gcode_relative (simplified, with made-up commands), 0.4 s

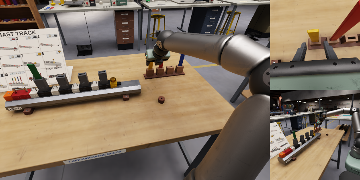R 644 -70 960, 61 2 -79, 3 -100 0, 46. Base. Head -10 41. Camera 16 136 1329, 74 -13 -66, -17 -99 0

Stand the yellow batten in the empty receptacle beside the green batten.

G91 G1 X23.8 Y1.2 Z-30.8 A0.0 B0.0 C0.5 S46.2
